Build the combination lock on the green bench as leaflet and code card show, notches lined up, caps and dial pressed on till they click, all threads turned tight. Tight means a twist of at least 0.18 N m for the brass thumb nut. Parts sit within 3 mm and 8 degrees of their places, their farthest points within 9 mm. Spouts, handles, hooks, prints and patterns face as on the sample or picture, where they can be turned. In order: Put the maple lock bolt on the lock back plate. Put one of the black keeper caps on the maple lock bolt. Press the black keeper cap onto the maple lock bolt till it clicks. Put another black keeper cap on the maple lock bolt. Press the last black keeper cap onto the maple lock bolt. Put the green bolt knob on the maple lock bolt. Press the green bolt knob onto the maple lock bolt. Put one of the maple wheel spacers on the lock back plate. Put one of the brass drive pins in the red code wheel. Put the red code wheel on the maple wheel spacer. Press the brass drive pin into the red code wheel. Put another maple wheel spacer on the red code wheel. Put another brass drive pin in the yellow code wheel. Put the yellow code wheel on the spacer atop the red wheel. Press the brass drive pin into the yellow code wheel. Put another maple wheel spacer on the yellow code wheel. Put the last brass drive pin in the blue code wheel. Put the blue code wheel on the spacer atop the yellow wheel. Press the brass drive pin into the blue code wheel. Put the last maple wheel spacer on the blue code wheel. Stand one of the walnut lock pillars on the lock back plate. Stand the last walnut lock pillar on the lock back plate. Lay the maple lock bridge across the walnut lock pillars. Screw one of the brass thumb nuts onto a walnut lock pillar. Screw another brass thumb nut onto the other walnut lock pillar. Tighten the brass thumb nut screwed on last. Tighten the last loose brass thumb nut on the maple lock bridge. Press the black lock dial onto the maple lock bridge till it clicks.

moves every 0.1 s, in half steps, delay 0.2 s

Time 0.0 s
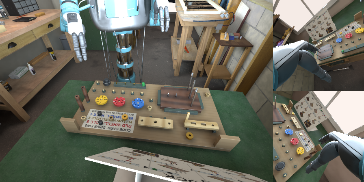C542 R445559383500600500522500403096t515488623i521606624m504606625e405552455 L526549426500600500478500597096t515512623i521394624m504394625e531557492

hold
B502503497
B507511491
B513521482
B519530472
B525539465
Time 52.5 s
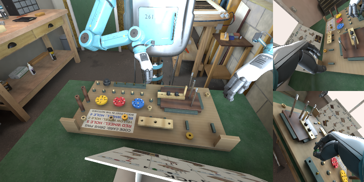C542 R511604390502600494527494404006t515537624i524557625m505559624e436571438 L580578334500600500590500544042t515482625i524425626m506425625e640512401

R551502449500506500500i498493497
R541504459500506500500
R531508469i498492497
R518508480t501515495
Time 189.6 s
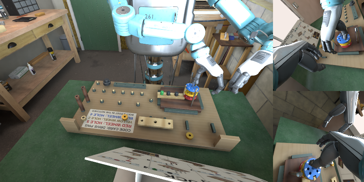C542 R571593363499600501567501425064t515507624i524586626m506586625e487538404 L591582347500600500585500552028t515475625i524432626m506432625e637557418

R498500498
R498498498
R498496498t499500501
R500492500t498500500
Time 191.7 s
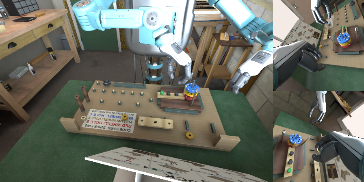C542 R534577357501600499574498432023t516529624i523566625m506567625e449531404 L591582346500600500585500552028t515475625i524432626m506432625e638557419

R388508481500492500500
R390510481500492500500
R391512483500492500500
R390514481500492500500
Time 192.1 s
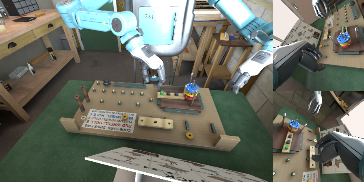C542 R510578353502600498578497437029t515525625i524569625m506569625e431530411 L591582346500600500585500552028t515475625i524432626m506432625e638557419

R391516483500492500500
R391518483500492498500
R390520481498490498500
R390526481498490500500e482506520
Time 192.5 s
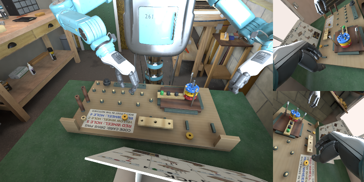C542 R486581349503600498581496442029t515525625i524569625m506569625e421532419 L591582346500600500585500552028t515475625i524432626m506432625e637557419

R393528483500492500500e488506513
R395532482500492500500e499512506
R397540484498492500500e508514498
R405552484498492500500
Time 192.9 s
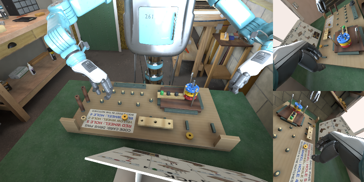C542 R463586345505600497585495447029t515525625i524569625m506569625e417534424 L591582346500600500585500552028t515475625i524432626m506432625e638557419

R418564486498494500500
R447574492500496500500
R475574495500498502500
R491564498
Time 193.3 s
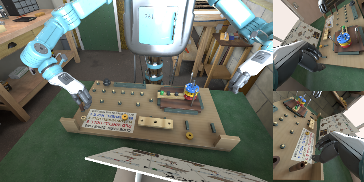C542 R445595342506600497587493452029t515525625i524569625m506569625e421538421 L591582347500600500585500552028t515475625i524432626m506432625e637557419

R498548500
R498528500
R498514498
hold
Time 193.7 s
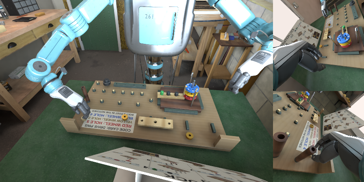C542 R440610342506600497588494453029t515525625i524569625m506569625e430542417 L591582346500600500585500552028t515475625i524432626m506432625e637557419

R502502500
R500500500
hold
R500500500
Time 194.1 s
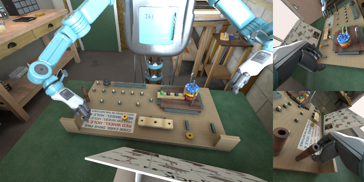C542 R440612341505600497588494453029t515525625i524569625m506569625e432543416 L591582346500600500585500552028t515475625i524432626m506432625e637557419

R500510502
R499520504
R498520502
R500516500
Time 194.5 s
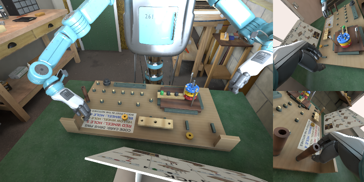C542 R440612342505600497588494453029t515525625i524569625m506569625e432543416 L591582346500600500585500552028t515475625i524432626m506432625e637557419

R502510500
hold
hold
hold
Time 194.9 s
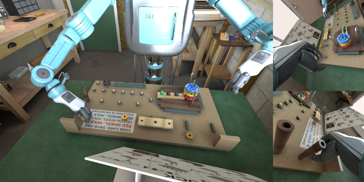C542 R440616342505600497588494453029t515525625i524569625m506569625e436544413 L591582346500600500585500552028t515475625i524432626m506432625e637557419

hold
Rt500506500i500496501m500495501
Ri500490501m500490501
Ri500493500m500495500
Rt500506499i500493499m500494499
Ri500497499m500499499
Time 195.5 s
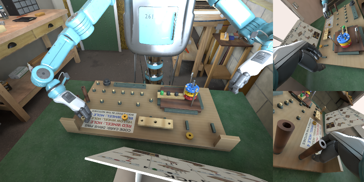C542 R439616342505600497588494453023t515527625i524566626m506565626e436544413 L591582347500600500585500552028t515475625i524432626m506432625e637557419

Rt501508498i499495499m500495499
R500500500t502519493i498490497m499491496
Rt503529488i497486494m499486493
R500492500
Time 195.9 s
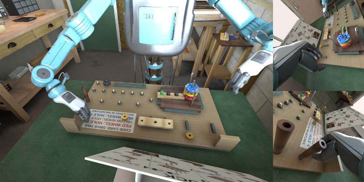C542 R440616342505600497588494453014t515531624i524559625m506560625e436544413 L591582346500600500585500552028t515475625i524432626m506432625e637557419

R500476500t503525490m500487494
R498456500t503523491i498487495m500488495
R500438500i498488496
R517428503500502500500t503520492i498489496m499490495e443472530
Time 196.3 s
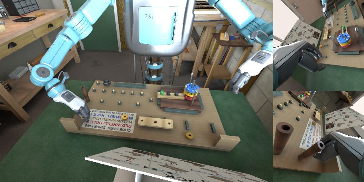C542 R440614342505600497588494453010t515534623i523558625m506559625e432544415 L591582346500600500585500552028t515475625i524432626m506432625e638557419

R542424508500504500500t502518494i498491497m499491496e442470534
R569432517500506498500t502515495i498492497m499492496e450476534
R590446521500506498500t502513496m499493497e466482525
R600460523500508498500t502512496i499493497e480484514
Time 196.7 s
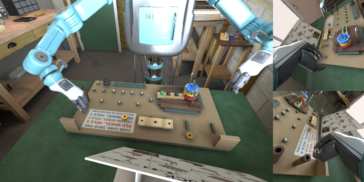C542 R443600343504600497587495451010t515534623i524558625m507559625e421539422 L591582346500600500585500552028t515475625i524432626m506432625e638557419

R606468522500508498500
R607474524500508498500i499493498
R607478524502508498500t502515495i498492497m500493496
R607480524502508498500t502517494i497490496m500492496
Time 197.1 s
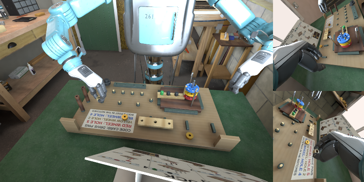C542 R464590347505600496584494447010t515533624i524558625m506559625e416535426 L591582346500600500585500552028t515475625i524432626m506432625e637557419

R609484523500510500500i497490496
R609486523500510500500e530492467
R606488522500508498500t503518493m500491496
R606490522502508498500i498490496
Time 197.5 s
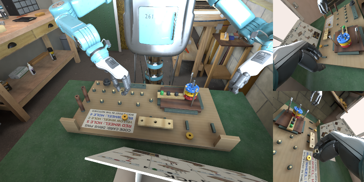C542 R483586352505600496581494442010t515533623i524558625m506558624e419534422 L591582346500600500585500552028t515475625i524432626m506432625e637557419

R607490524502510500500t502518494
R607492526500510500500i498489496
R607494524500510498500
R609496523500510498500
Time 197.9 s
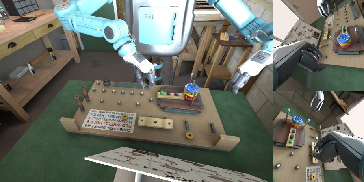C542 R509584357505600496577494436010t515534623i524558625m506558625e428534414 L591582346500600500585500552028t515475625i524432626m506432625e637557419

R609496523500508500500e583506465
R607498524500508500500t503516495i498491497m500492497e587500468
R604496522500508500500t503515495e591506476
R596498522500508500500i498492497m500493497e589510484
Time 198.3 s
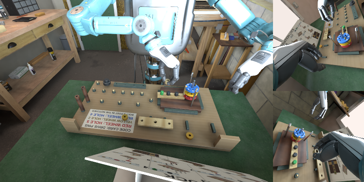C542 R532583362505600496572494431010t514533624i524558625m506558625e444537407 L591582346500600500585500552028t515475625i524432626m506432625e638557418

R585500518500508500500t502513496e580508490
R568502515500506498500t502512496i498492497e564504495
R549504513500504498500m500494497
R530504506
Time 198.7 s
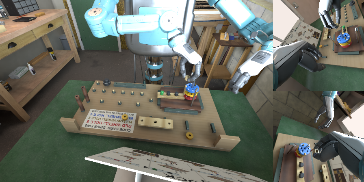C542 R553582366504600496568494427010t515533624i524558625m506558625e463538403 L591582346500600500585500552028t515475625i524432626m506432625e638557418

R513506502
R504506501498500500500t502514496m500493497
R500506500t502515495i498491497
hold
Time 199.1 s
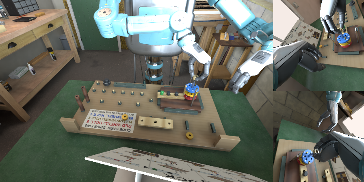C542 R560583368505600496567494426010t515533624i524558625m506558625e470539403 L591582346500600500585500552028t515475625i524432626m506432625e638557418

hold
hold
R498502500t502514496i498492497
R498506502496500501500
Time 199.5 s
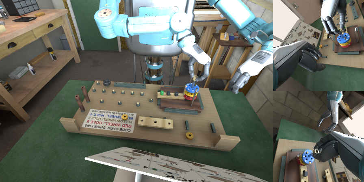C542 R560584368504600495567493426010t515533624i524558625m507558625e470539403 L591582346500600500585500552028t515475625i524432626m506432625e638557419

R501510504491500506500
R503512504486500513500t502513496
R505512503487500515500i498493497m499494497
R505514503490500512500t502512496
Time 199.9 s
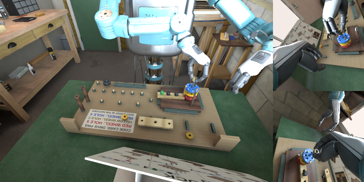C542 R560585368501600491567492426010t515533624i524558625m507558625e470540403 L591582346500600500585500552028t515475625i524432626m506432625e638557419

R502510502493500507500
R500508500498500502500t502513496m500494497
R498504498504500497500t502516495i498491497m500493497
R495502497507500493500t502517494m500492496
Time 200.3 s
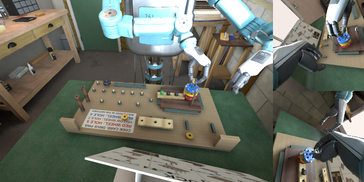C542 R561588368494599484567492427010t515533624i524558625m506558624e474540403 L591582346500600500585500552028t515475625i524432626m506432625e638557418

R495502497510500488500t502518494i498490496
R495506497511500485500t502517494
R497516496510500488500t502516495
R498524498i497491497
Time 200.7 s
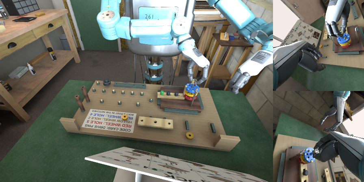C542 R560589368500599489567492426010t515533624i524557625m506558624e472541403 L591582346500600500585500552028t515475625i524432626m506432625e638557419

R500526500502500498500
R500524500
R500516500t502515495m500493497
hold
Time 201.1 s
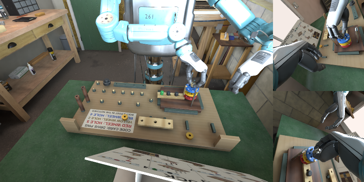C542 R560593368505600493567492426010t515533624i523558625m506558624e470544405 L591582346500600500585500552028t515475625i524432626m506432625e638557419

Rt501514496i499491497
Rm500494497
hold
Rt502513496i498492497
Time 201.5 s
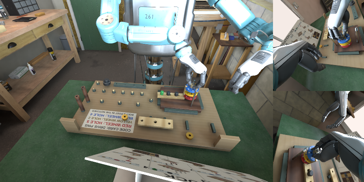C542 R560595368505600493567492426010t515533624i524558625m506558624e470545405 L591582346500600500585500552028t515475625i524432626m506432625e638557419

R500502500t501510497i498494498m500496498
Rt500503499i499498499m500498499
Rt500499500i500501500m500501500
Rt500499500i500501500m500501500
Rt500498500i500502500m500502500
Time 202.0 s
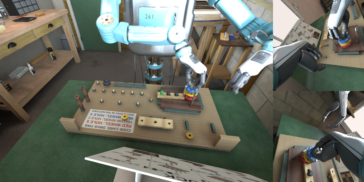C542 R560595368505600493567492426010t514533624i524557625m506558624e470545405 L591582346500600500585500552028t515475625i524432626m506432625e638557419

Rt500497500i500502500m500502500
Rt500494500i500507500m500506500
Rt501492500i500510500m500509500
Rt501491501i500508500m500506501
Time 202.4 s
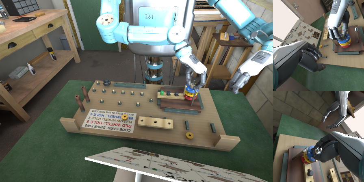C542 R560595368505600493567492426015t514531624i524560625m506561625e470545405 L591582346500600500585500552028t515475625i524432626m506432625e638557419

Rt501492501i499505500
R500498500i499503500
R500486500i499500500m501500500
R498468500i500499500
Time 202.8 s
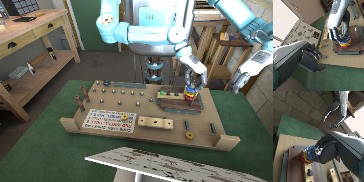C542 R560595368505600493567492426029t515524624i524569625m506568625e470545405 L591582346500600500585500552028t515475625i524432626m506432625e638557418

R492448500t500503500e489468488
R480440500502502500500t500505500
R447450500502504500500i500499500
R413468501500506502500
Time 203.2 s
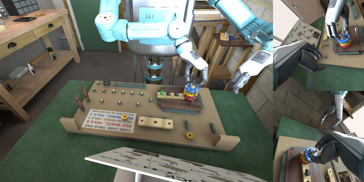C542 R559588368505600493567492426033t515521625i523569625m507568625e469542404 L591582346500600500585500552028t515475625i524432626m506432625e638557419

R392482501500506502500
R388490500502508500500e396490521
R386500500502508500500e398490529
R386502500502506502500
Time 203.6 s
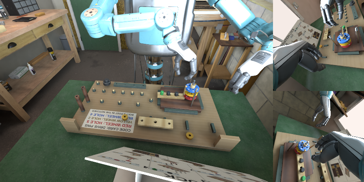C542 R543580368504600493564492423028t516525625i523568625m507568625e454538404 L591582346500600500585500552028t515475625i524432626m506432625e637557419

R386504502502506502500
R386506502500508500500
R386510502500508500500
R386510502502506502500e419482563
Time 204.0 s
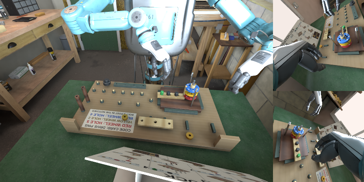C542 R522580368504600494560493421028t516525625i523568625m507568625e432537412 L591582346500600500585500552028t515475625i524432626m506432625e638557418

R386510500502506502500e425476566
R388512500502508500500e434478568
R388514502502508500500
R386514502500506502500
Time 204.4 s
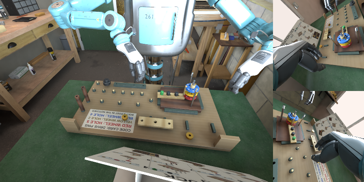C542 R495582369503600494555493417028t516525625i523568625m507568625e415534426 L591582346500600500585500552028t515475625i524432626m506432625e638557419

R386514500500506502500
R388516500502508500500
R388516500502508500500
R390516501500506500500
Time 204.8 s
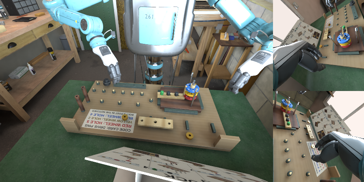C542 R473585369503600494552494415028t516525625i523568625m507568625e403530442 L591582346500600500585500552028t515475625i524432626m506432625e638557419

R400516501500506500500
R415514503500506502500
R435512501500504502500
R455512499500504500500
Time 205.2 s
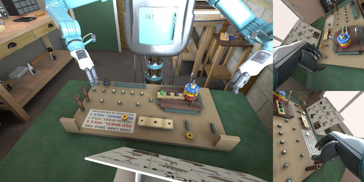C542 R447589370503600495547494412028t516525625i523568625m507568625e398527454 L591582346500600500585500552028t515475625i524432626m506432625e638557419

R476510501
R492508502
R500504500
hold
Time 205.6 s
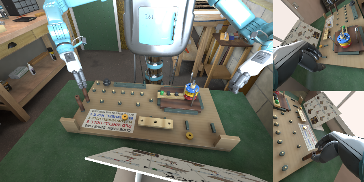C542 R437591370503600495544494411028t516525625i523568625m507568625e397526457 L591582346500600500585500552028t515475625i524432626m506432625e638557419

hold
hold
R502512500
R502526498500498500500e502502491
R502538498
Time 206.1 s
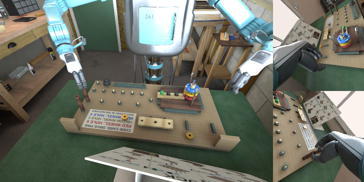C542 R437592370503600495544494411028t516525625i523568625m507568625e397526457 L591582346500600500585500552028t515475625i524432626m506432625e638557419

R500540498
R500536502
R500526502
R500512500
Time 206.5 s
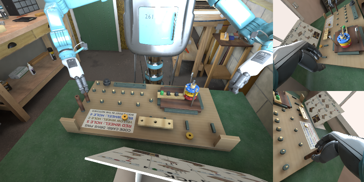C542 R437598369503600495545494411028t516525625i523568625m507568625e398528455 L591582346500600500585500552028t515475625i524432626m506432625e638557419

hold
hold
R500500500t500503500i500498500m500497500
Rt500505500i500492500m500495500
Rt500505500i500490500
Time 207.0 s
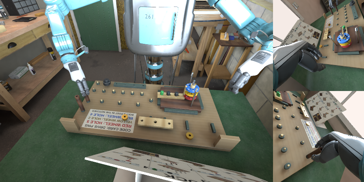C542 R437602370503600495545494411028t516525625i523568625m507568625e398529455 L591582346500600500585500552028t515475625i524432626m506432625e638557419

Rt499505500i500495500m500495500
Rt499505500i500496500m500495500
Rt500505500
Rt501511497i499494499m499495498
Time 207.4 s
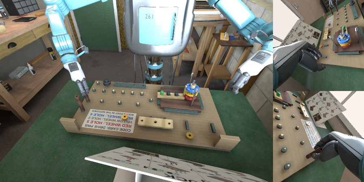C542 R437602370503600495545494411016t516530625i523560625m507563625e398529455 L591582346500600500585500552028t515475625i524432626m506432625e638557419

Rt502521492i498489496m499491495
Rt502522491m499489495
R500496500t501516494i499492497m500492496
R500490500i499491497m500491497
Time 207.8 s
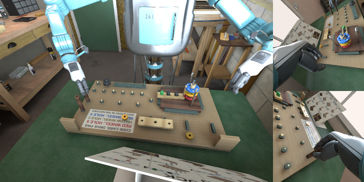C542 R437602370503600495545494411008t516535624i523557625m506560625e398529455 L591582346500600500585500552028t515475625i524432626m506432625e638557419

R500482500t501514495
R500476500m499492497
R500472500t500512496i498493498m499493497
R500470498t500511496i498495498m499494497
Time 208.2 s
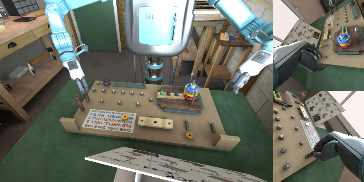C542 R437599370503600495545494411008t516535624i524557625m507560625e398528455 L591582346500600500585500552028t515475625i524432626m506432625e638557419

R500466500t500510497
R506464499t500509498m500495498
R524464497500498502500t500510497m500495498
R548466495500496502500t500511497
